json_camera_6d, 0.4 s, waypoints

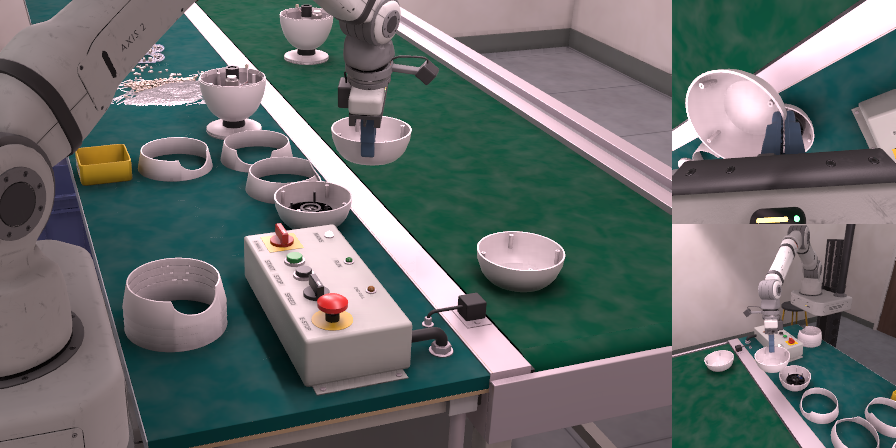R 50 -119 1541, 1 77 63, -14 63 -77, 2. Camera 1468, 1 -90 -43
{"arm": {"position": [0.050, -0.119, 1.541], "rotation": [0.990, 0.080, -0.113, -0.138, 0.627, -0.767], "gripper": 0.002}}

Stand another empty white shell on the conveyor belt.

{"arm": {"position": [0.148, -0.089, 1.520], "rotation": [0.958, 0.142, -0.249, -0.282, 0.616, -0.736], "gripper": 0.000}}
